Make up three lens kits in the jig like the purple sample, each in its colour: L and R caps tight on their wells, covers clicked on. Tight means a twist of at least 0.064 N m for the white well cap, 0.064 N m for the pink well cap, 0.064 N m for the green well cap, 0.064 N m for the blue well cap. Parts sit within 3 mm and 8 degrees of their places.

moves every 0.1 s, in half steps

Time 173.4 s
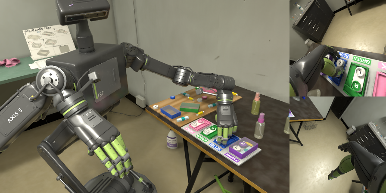C526 R470593358499600501585501448096t515488623i521606624m504606625r487607622l472604602e388586351 L566646441501600500517500599036t517479625i524428626m506428625r490458560l478460555e539613529

L500488503r500500502l500500502
L500476503r500500502
L499468501
L497462506r500500502l501500501
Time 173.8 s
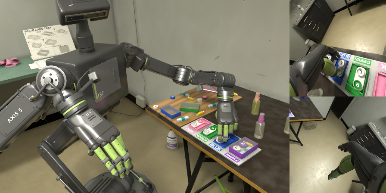C526 R470593358499600501585501448096t515488623i521606624m504606625r487607622l472604602e388586351 L566642441501600500517500599036t515478625i523428626m506428625r490459564l478460558e540611529

L499462513500498500500r500500502l501500501
L500466534500492500500t500501500
L499474564500484500500l500501501
L498484599500476500500
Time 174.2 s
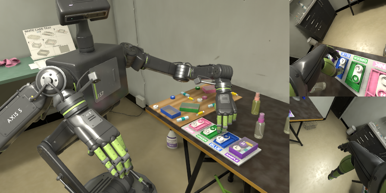C526 R470593358499600501585501448096t515488623i521606624m504606625r487607622l472604602e388586351 L566635448501600500511500599036t515479625i523428626m506428625r490459566l479460559e540608536

L498492624499468501500
L498498639499464501500
L498500641500464500500l501500500
L498498636501466501500
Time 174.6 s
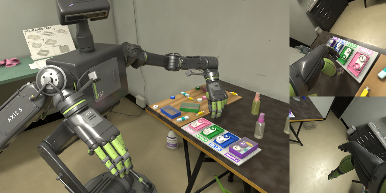C526 R470593358499600501585501448096t515488623i521606624m504606625r487607622l472604602e388586351 L566635472501600499489501599036t515479625i523428626m506428625r490459566l478461559e529601565

L496498626501468501500
L498498619501470501500
L499498612500472500500e439330558
L501498610500472500500e441340531
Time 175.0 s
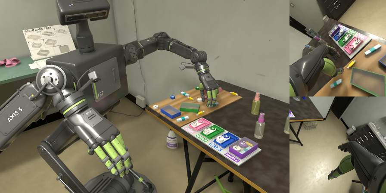C526 R470593359499600501585501448096t515488623i521606624m504606625r487607622l472604602e388586351 L565635502501600499465501594036t515479625i523428626m506428625r490459566l479461559e515571584

L502504620500470500500e438374517
L501512624501468499500e438410512
L499520612501470499500
L499524589501478501500
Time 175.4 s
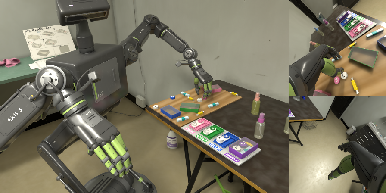C526 R470593358499600501585501448096t515488623i521606624m504606625r487607622l472604602e389586351 L565637527501600499444501583036t515479625i523428626m506428625r490459566l479461559e502551588

L500522557501486501500
L499516530501492501500
L500510511
hold
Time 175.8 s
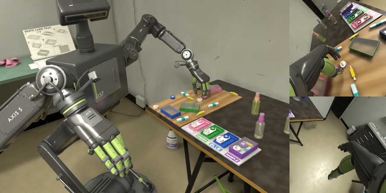C526 R470593359499600501585501448096t515488623i521606624m504606625r487607622l472604602e389586351 L565641535501600500439501579036t515479625i523428626m506428625r490459566l479461559e499551589

hold
hold
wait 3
L500498497
hold
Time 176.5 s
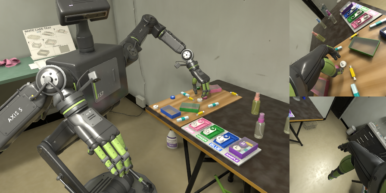C526 R470593359499600501585501448096t515488623i521606624m504606625r487607622l472604602e389586351 L565641535500600500439500579036t515479625i523428626m506428625r490459566l479461559e500551589

L500500497
hold
hold
L501508499
L501518499
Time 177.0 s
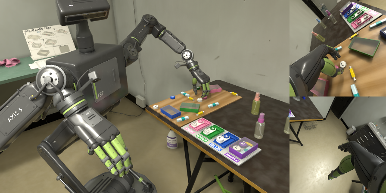C526 R470593359499600501585501448096t515488623i521606624m504606625r487607622l472604602e389586351 L565642534500600500439500579036t515479625i523428626m506428625r490459566l479461559e500552589

L501526499
L500528500499500499500
L500524500
L499518499
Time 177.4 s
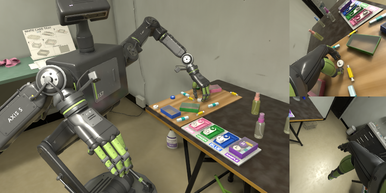C526 R470593359499600501585501448096t515488623i521606624m504606625r487607622l472604602e389586351 L565647535501600499439501579036t515479625i523428626m506428625r490459566l479461559e502555589

L499510499
L500506500
hold
Lt500499500
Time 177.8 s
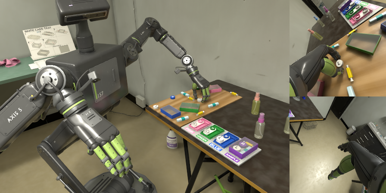C526 R470593359499600501585501448096t515488623i521606624m504606625r487607622l472604602e389586351 L565649534501600499439501579036t515479624i523428626m506428625r490459566l479461559e503556589

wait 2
L499502499t500497500i500502500m500502500
L499500499t500493499i500504499m500504499r500500498l500500499
Lt501488498i500506499m500506498r500500497l500500497
L501500499500500500500t501486497i500506499m500506498l501500497
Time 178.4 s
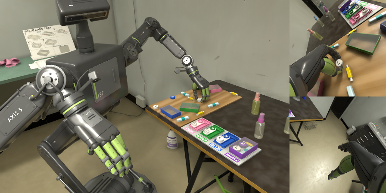C526 R470593359499600501585501448096t515488623i521606624m504606625r487607622l472604602e389586351 L565649535501600499439501579027t515474624i523431625m506432625r490459564l479461558e503556589

Lt501490498i499505499m500505499r500500497l501499497
Lt500492498i499505499m500506499r500500497l501499498
Ll500500498
Lt500492498r500500497l500500498
Lt500491498i500505499m500506498l500500498
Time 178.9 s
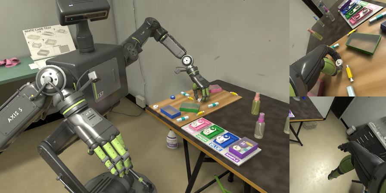C526 R470593359499600501585501448096t515488623i521606624m504606625r487607622l472604602e389586351 L565649534501600499439501579022t516471623i523434625m506433625r490460560l479460554e503556589

Lr500499497l500499498
L500496500l500499498
L500490500
L500482497t500490497m500506498r500499498l500499499
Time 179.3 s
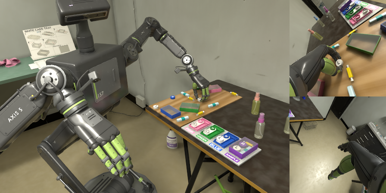C526 R470593359499600501585501448096t515488623i521606624m504606625r487607622l472604602e389586351 L565648535501600499439501579022t516471624i524435625m506434625r490459557l478459552e502555589

L500468497
L500458497
L500454494
L500456483500496500500
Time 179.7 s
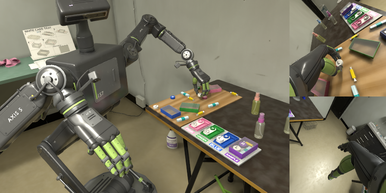C526 R470593359499600500585501448096t515488623i521606624m504606625r487607622l472604602e389586351 L565640534501600500438501579021t516471623i524435625m506434625r490458556l478458551e499551589

L496466459500490500500
L494476435500486500500e534444460
L493488431500488500500e544446453
L491496441500490500500e539460457
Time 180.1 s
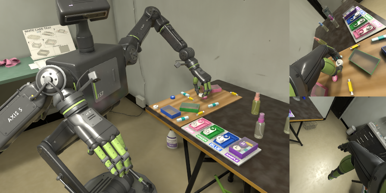C526 R470593358499600501585501448096t515488623i521606624m504606625r487607622l472604602e389586351 L563635521501600500432500573021t516471623i524435625m506434625r490458556l478458551e505541582

L491500449499492501500e528492480
L491500452497490503500
L494500455499490501500
L496500453500490500500
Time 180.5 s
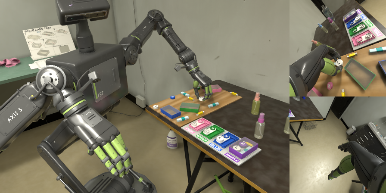C526 R470593359499600501585501448096t515488623i521606624m504606625r487607622l472604602e388586351 L562636511500600500427500569021t516471623i524435625m506434625r490458556l478458551e509545581

L494500443500488500500
L493500434500488500500
L491500429500488500500
L491500432500486500500e530686487
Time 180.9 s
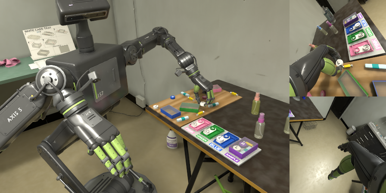C526 R470593358499600501585501448096t515488623i521606624m504606625r487607622l472604602e388586351 L560636497500600500421500562021t516471623i524435625m506434625r490458556l478458551e515568584

L491500427500484500500e535694453
L488502415500484500500e549658416
L487502405503482500500e562612395
L485510393503480500500e563596374
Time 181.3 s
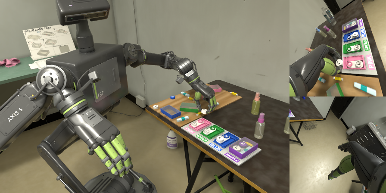C526 R470593359499600500585501448096t515488623i521606624m504606625r487607622l472604602e388586351 L558636479500600500414500550021t516471623i524435625m506434625r490458556l478458551e525602569

L484514383503478500500
L484520397500480500500
L487522419500484500500
L491524452
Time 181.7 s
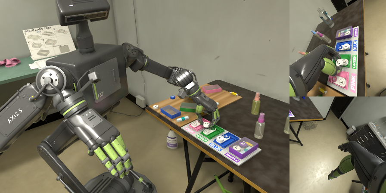C526 R470593358499600501585501448096t515488623i521606624m504606625r487607622l472604602e389586351 L556640460500600500408500539021t516471623i524435625m506434625r490458556l478458551e533617542

L494522477500496500500
L499516496
L500510500
hold
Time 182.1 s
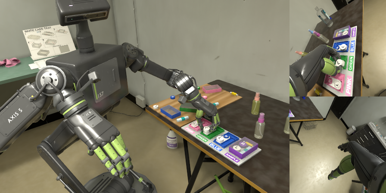C526 R470593358499600501585501448096t515488623i521606624m504606625r487607622l472604602e389586351 L555644457500600500407500537021t516471623i524435625m506434625r490458556l478458551e532620539

hold
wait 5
L499498504
hold
hold
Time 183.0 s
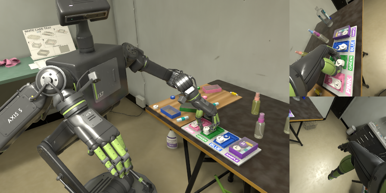C526 R470593358499600501585501448096t515488623i521606624m504606625r487607622l472604602e389586351 L555644457500600500407500537021t516471623i524435625m506434625r490458556l478458551e532620539

L500500503
hold
hold
L501498501
L503500500499500499500
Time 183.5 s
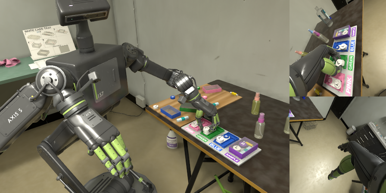C526 R470593358499600501585501448096t515488623i521606624m504606625r487607622l472604602e389586351 L555644457500600500407500537021t516471623i524435625m506434625r490458556l478458551e532620540

L503502500
L500504503
L500506503
L500506503
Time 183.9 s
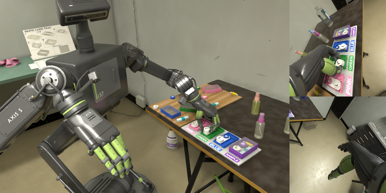C526 R470593358499600501585501448096t515488623i521606624m504606625r487607622l472604602e389586351 L556645457501600500407501537021t516471623i524435625m506434625r490458556l478458551e532620540

L501506501
L501506501
hold
hold
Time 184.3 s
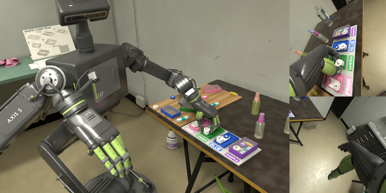C526 R470593358499600501585501448096t515488623i521606624m504606625r487607622l472604602e389586351 L556646457501600499407501537021t516471623i524435624m506434624r490458556l478458551e531621540

hold
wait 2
L500502503500534500500t501487497i499505499m500507498r500499500
L500502503500570500500t502486496i499506499m500508497
L500502503500594500500t502485496
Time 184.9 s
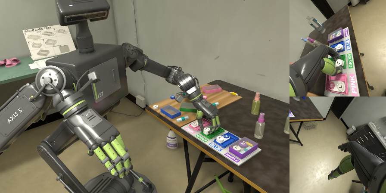C526 R470593358499600501585501448096t515488623i521606624m504606625r487607622l472604602e389586351 L556646457501600500419501559021t516471624i524435625m506435624r490457556l478458551e532617546

L499502501501606501500t501485496e510440555
L499502501499604501500t500485496
L501502501499598501500
L501502501499592501500
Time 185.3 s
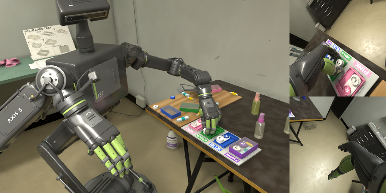C526 R470593358499600501585501448096t515488623i521606624m504606625r487607622l472604602e389586351 L556646457501600501489499599021t517471624i524435625m506435624r490457556l478458551e534607553

L500500500499590501500
L500500500499572501500t500492498i499503499m500504499
L500500500499538501500t500499500i500501500m500501500
Lt500502500i500498500m500498500
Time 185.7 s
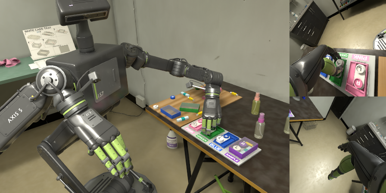C526 R470593358499600501585501448096t515488623i521606624m504606625r487607622l472604602e389586351 L556646457501600500529500596023t517472624i524435625m506435624r490457556l478458551e537607548

L499500501500502500500t500503500i500496500m500496500
hold
hold
Lt499502500i500498500r500501504l500501503
Lm500499501
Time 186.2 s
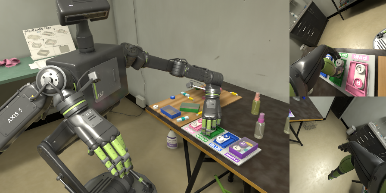C526 R470593358499600501585501448096t515488623i521606624m504606625r487607622l472604602e389586351 L556646457501600500529500596029t517475624i523431625m506431624r490458557l478459552e537607547

L499498501499484499500t498502500r500503504l501503504
L501496501500452500500m500499501r500501505l501502503
L501494501500424500500r500501505l501501503e482506533
L499494501500410500500m500499500r500499503e475528523
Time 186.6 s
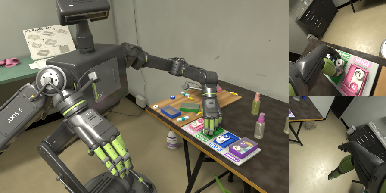C526 R470593358499600501585501448096t515488623i521606624m504606625r487607622l472604602e389586351 L556646457501600501498499600032t515477624i523430625m506430625r490460564l479461557e535607552

L499496501499404499500r500500502l500500502
L499498501500400500500l500500502
L500498500500396500500
L500500500499400499500r500500501
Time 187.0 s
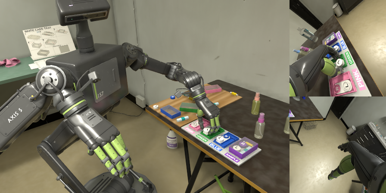C526 R470593358499600501585501448096t515488623i521606624m504606625r487607622l472604602e389586351 L556646457500600500432500573032t515477624i523430625m506429625r490460565l479461559e532615550

L500502500500410497500t500498500i500502500m500503500
L501500501501440499500t500496500i500504500m500505500
hold
L500500503501496501500t500497500i500504500m500505500
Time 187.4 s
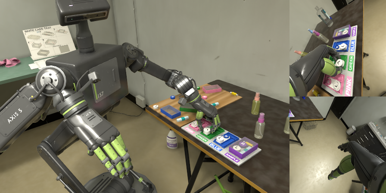C526 R470593358499600501585501448096t515488623i521606624m504606625r487607622l472604602e389586351 L556646457501600499407501537026t515474624i523433625m506433625r490460566l479461559e531621540

Lt500497500i500504500m500505500
Lt500502500i500499500m500505500
Lt500498500i500500499m500501500
Lt501491498i500503499m500502498r500500498l500499499
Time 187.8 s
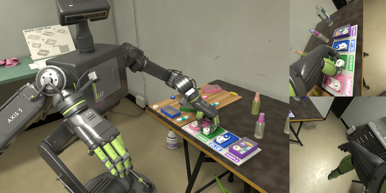C526 R470593358499600501585501448096t515488623i521606624m504606625r487607622l472604602e389586351 L556646457501600500407501537025t515475624i524434625m506437626r490460566l479461559e531621540

L499500501500502500500t501486497i499505499m500503498r500500497l501500497
L499500501500528500500t500490498l501499497
L499500501500562500500t500490497i499505499m500505498r500500497
L500500503500588500500i499506498r500500497l501500498
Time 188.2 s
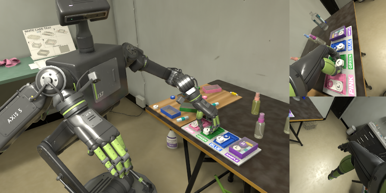C526 R470593358499600501585501448096t515488623i521606624m504606625r487607622l472604602e389586351 L556646457501600500417501556022t515472624i523434625m506436625r490460563l479460556e531618545

L501500501500602500500t501488497i499507499m500506498l500500498
L501498501499606501500t501486496i499508498m500507497r500500497l500500498
L501498501499602501500l500500498
L501498501499596501500r499500497l500499498
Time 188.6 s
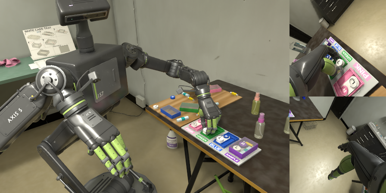C526 R470593358499600501585501448096t515488623i521606624m504606625r487607622l472604602e389586351 L556646457501600501469500595021t516471624i523435625m506437625r491460560l479460554e533609553

L500498500499590501500m500506498l500499498
L499498499499574501500t500491498i500505499m500504499r500500499l500500499
L500498500497540500500t500498500i500501500m500501500r501500501l500501501
L500498500499512499500t500502500i500498500m500498500
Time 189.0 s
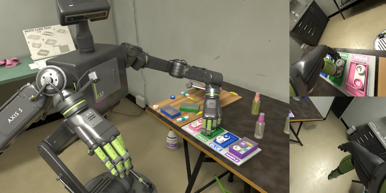C526 R470593358499600501585501448096t515488623i521606624m504606625r487607622l472604602e389586351 L556646457501600500528500596022t516472624i524434625m506436625r490460558l479460552e536608547

Lt500503500i499496500m500496500
L499498501500500500500t500503500
hold
Li500499500m500497500r499500502l500500502
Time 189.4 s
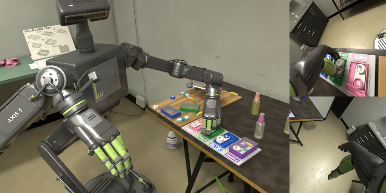C526 R470593358499600501585501448096t515488623i521606624m504606625r487607622l472604602e389586351 L556646457501600500529500596029t516476624i523431625m506432625r491460559l478460553e536608547

Lt499501500i501499500m500497500l500500503
L499498501500488500500t499501500r499499504l500500503
L499496501500456500500r500500504l500500503
L500496503500426500500t500501500r500500504
